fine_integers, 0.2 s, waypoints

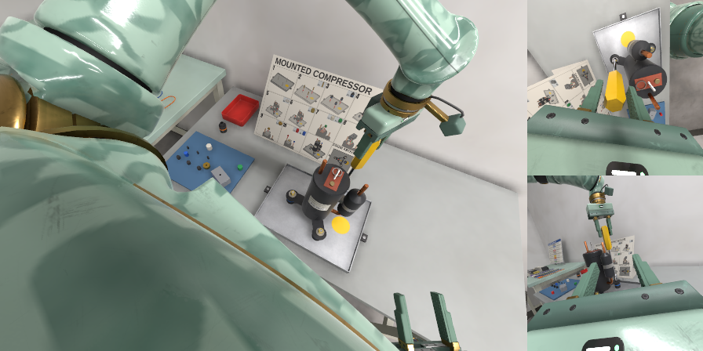R 293 -162 215, 68 69 25, 71 -70 1, 60. L 467 81 297, 0 0 -100, -96 26 0, 42. Base. Head 44 59. Camera 93 47 665, 37 36 -86, 69 -72 0
29293,-16155,21496,-14908,-6320,-19358,6005,46733,8119,29743,-19059,24932,32,4248,0,0,0,7683,10303

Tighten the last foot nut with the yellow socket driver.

29295,-16161,21491,-14861,-6455,-19297,5914,46652,8095,29754,-19098,24899,32,4031,-23,-20,2,7658,10294
